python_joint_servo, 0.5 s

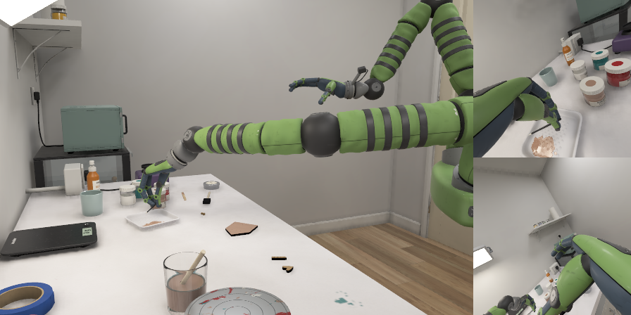R joints -7 14 -2 142 -19 -58 52, 586 -85 378, 52 80 -30, 84 -41 36, 118, tips 15 -28 141, 23 110 144, 6 110 144. L joints 25 87 70 40 63 -43 -137, 953 296 55, 18 -6 -98, -96 -23 -16, 0, tips 15 -35 146, 23 -50 144, 6 -51 144. Torso joints 463. Camera 258 1266 400, 40 -90 -17, -92 -40 -1
right.servo_j([-0.124, 0.239, -0.037, 2.483, -0.330, -1.017, 0.900])
right.gripper.move(0.118)
right.move_thumb(0.015, -0.028, 0.141)
right.move_index(0.023, 0.110, 0.144)
right.move_middle(0.006, 0.110, 0.144)
left.servo_j([0.430, 1.525, 1.230, 0.693, 1.091, -0.751, -2.397])
left.gripper.move(0.000)
left.move_thumb(0.015, -0.035, 0.146)
left.move_index(0.023, -0.050, 0.144)
left.move_middle(0.006, -0.051, 0.144)
torso.move(0.463)

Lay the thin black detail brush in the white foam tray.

left.servo_j([0.432, 1.566, 1.218, 0.658, 1.094, -0.689, -2.432])
left.move_thumb(0.017, -0.045, 0.146)
left.move_index(0.021, -0.044, 0.141)
left.move_middle(0.006, -0.047, 0.142)
